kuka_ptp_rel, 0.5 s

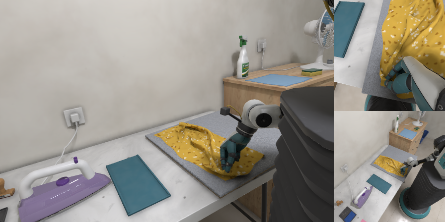R joints -32 14 120 17 -62 75, 264 -232 49, 12 66 -74, 53 -67 -51, 0, tips 14 41 124, 16 54 125, 7 45 64, -10 43 56, -22 41 51. Torso joints 426. Camera 255 386 491, 30 -90 -33, -95 -28 -9

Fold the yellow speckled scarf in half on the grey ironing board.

PTP_REL {A1 -0.80, A2 -0.49, A3 1.54, A4 -0.58, A5 -0.76, A6 0.15}
GRIP(15.6)
SET_thumb({thumb_x -0.7, thumb_y -20.9, thumb_z 2.0})
SET_index({index_x -2.6, index_y 20.6, index_z 2.3})
SET_middle({middle_x 0.3, middle_y -1.0, middle_z 6.8})
SET_ring({ring_x 0.1, ring_y -2.0, ring_z 8.0})
SET_little({little_x 0.2, little_y -1.1, little_z 6.0})
